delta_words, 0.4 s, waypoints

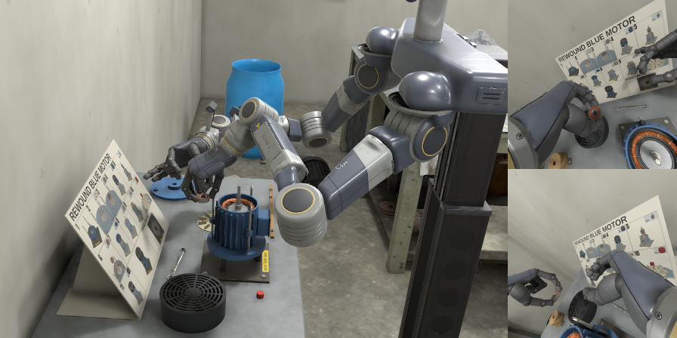R -141 660 1362, 19 21 -96, -98 0 -19, 22, tips 15 26 124, 21 63 125, 4 64 125, -18 145 98, -39 124 84. L -83 654 1228, -3 99 10, 97 0 26, 24, tips 16 -27 124, 24 -66 126, 6 -67 125, -10 -43 56, -22 -42 51. Base. Camera 898, 2 43 90, 100 -5 0

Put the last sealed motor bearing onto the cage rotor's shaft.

R right 0 open 1t500500501i500500500m500500500r500500500l500501499 L right 57 up 35 away 61 cw 19 close 15t502480494i499511497m500509497r500500501l501501501 B500500500
